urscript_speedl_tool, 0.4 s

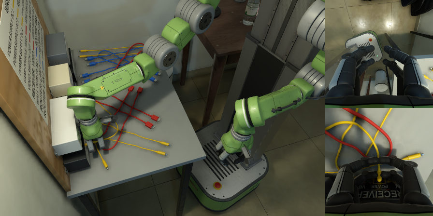R -236 821 493, 0 100 0, 30 0 -96, 0, tips 18 -4 128, 18 5 128, -18 10 128, -18 -9 128. L 235 791 420, -1 100 0, -98 0 -20, 20, tips 18 18 147, 18 -18 147, -18 -18 147, -18 18 147. Base. Camera 841, 0 78 63, 100 0 0

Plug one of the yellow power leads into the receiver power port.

speedl(in_tool([0.000, 0.000, 0.000, 0.00, 0.00, 0.00]), a=5) # right
rq_move(220) # right
set_thumb([0.001, -0.085, 0.051]) # right
set_index([0.000, 0.112, 0.081]) # right
set_middle([0.000, 0.099, 0.074]) # right
set_ring([0.000, -0.101, 0.075]) # right
speedl(in_tool([0.000, 0.000, 0.000, 0.00, 0.00, 0.00]), a=5) # left
rq_move(215) # left
set_thumb([0.000, 0.000, 0.000]) # left
set_index([0.000, 0.000, 0.000]) # left
set_middle([0.000, 0.000, 0.000]) # left
set_ring([0.000, 0.000, 0.000]) # left
set_base([0.000, 0.000, 0.000])
